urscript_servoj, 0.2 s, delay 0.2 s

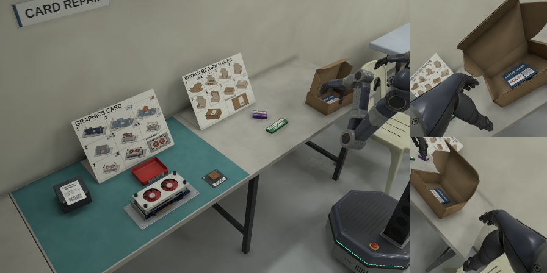R joints 85 24 -38 130 58 -102 -23, 367 -323 969, 22 6 -97, 94 26 23, 96, tips 15 -12 123, 21 106 124, 4 106 125, -13 106 122, -28 105 102. L joints 16 26 -48 125 -3 -102 30, 438 81 942, 14 -1 -99, -99 7 -15, 92, tips 15 7 125, 21 -100 126, 4 -100 125, -12 -101 122, -27 -97 106. Torso joints 548. Base. Camera -362 1643 1988, 59 -50 -63, -65 -76 0
servoj([1.4781, 0.4125, -0.6597, 2.2629, 1.0168, -1.7881, -0.4033]) # right
rq_move(0) # right
set_thumb([0.015, -0.012, 0.123]) # right
set_index([0.021, 0.106, 0.124]) # right
set_middle([0.004, 0.106, 0.125]) # right
set_ring([-0.013, 0.106, 0.122]) # right
set_little([-0.028, 0.105, 0.102]) # right
servoj([0.2836, 0.4496, -0.8379, 2.1794, -0.0559, -1.7857, 0.5260]) # left
rq_move(11) # left
set_thumb([0.015, 0.007, 0.125]) # left
set_index([0.021, -0.100, 0.126]) # left
set_middle([0.004, -0.100, 0.125]) # left
set_ring([-0.012, -0.101, 0.122]) # left
set_little([-0.027, -0.097, 0.106]) # left
set_torso([0.548])
set_base([0.000, 0.000, 0.0000])

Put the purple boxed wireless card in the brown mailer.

servoj([1.4764, 0.4151, -0.6596, 2.2626, 1.0168, -1.7880, -0.4007]) # right
set_ring([-0.013, 0.107, 0.122]) # right
set_little([-0.028, 0.104, 0.102]) # right
servoj([0.5120, 0.4095, -0.7519, 2.1662, -0.0624, -1.7548, 0.4546]) # left
rq_move(10) # left
set_index([0.021, -0.101, 0.126]) # left
set_middle([0.004, -0.101, 0.125]) # left
set_little([-0.028, -0.100, 0.104]) # left
set_base([0.000, 0.000, 0.0001])
